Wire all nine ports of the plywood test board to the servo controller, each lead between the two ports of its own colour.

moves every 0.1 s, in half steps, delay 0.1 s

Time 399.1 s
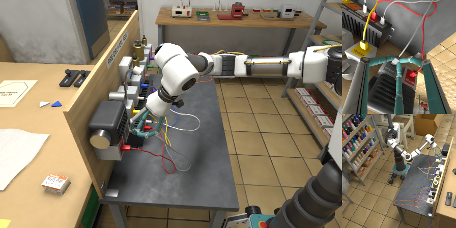C540 R472632382449586509493507400010t500480699i505504696m494504698e558598444

R493496499
Rt500523492i494484495m504486496
Rt500526491i491482493m507483495
Rt500527490i488481491m510482493
Rt500536485i483478488m515479490
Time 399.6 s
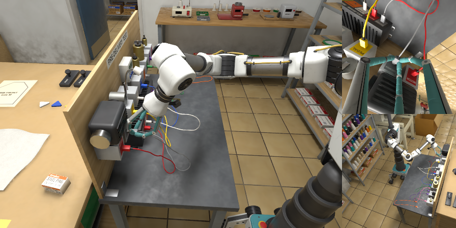C540 R470632382449586509493507400009t500480699i505504697m495504697e558598443

R493498499t500537484i481476486m517477488
R488498499t500534486i480476486m517476488
R484498499t500534486
R480498500
R480498500m515476489
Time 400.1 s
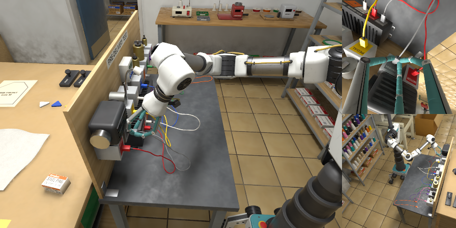C540 R469632382450586509493507400008t500481698i505505696m496504697e557597442

hold
Ri481475486m514475489
Rt500532488i472482484m529481482
hold
R491498500t500529489i475484486m526483484
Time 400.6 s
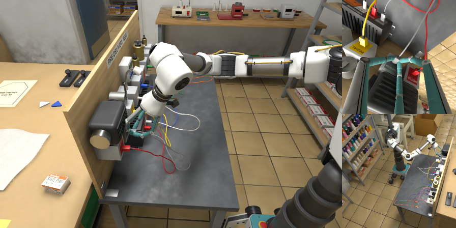C540 R468632382450586509493507400008t500481698i505505696m497504697e557597442

R501498497t500525492i480486489m520485488
R509498496t500518495i486490493m514489492
R509498496t500506499i495496498m505496498
Rt500499500i501500500m501500500
Rm500501500
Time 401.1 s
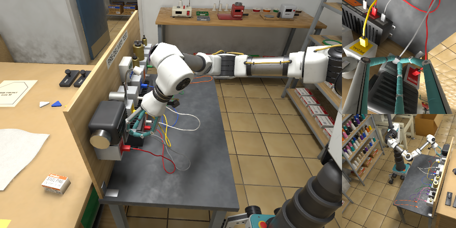C540 R469632382449586510493507400010t500480699i504506696m496505697e557597442

Rt500499499i502500500m500500499
Ri501500500m500500499
R505496497499500498500
R509498500497500493500
R515498504492498488500
R518498505489498485500
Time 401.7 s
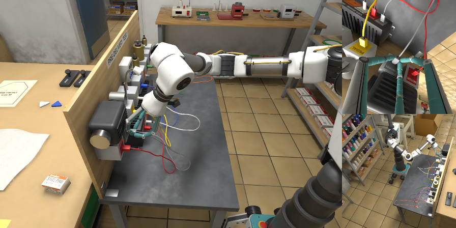C540 R470632382450586509493506400014t500478698i507507697m495506697e557597442

R517498508488498484500
R513498505
Rt500501500
Rt500502500
Rt500499502i504500503m496498503
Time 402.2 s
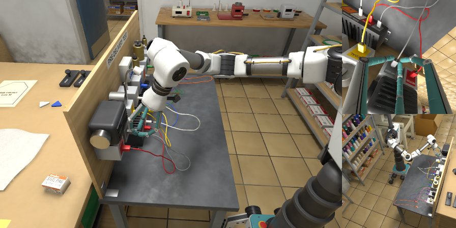C540 R473632383459591502495500400014t500478698i507507697m495507697e558598444

Rt500501502i502499503m498497503
Rt500503501i500498502m499497502
Rt500505500i496497500m503495500
Rt500506500i495497500m504495500
Rt500505500i495497500
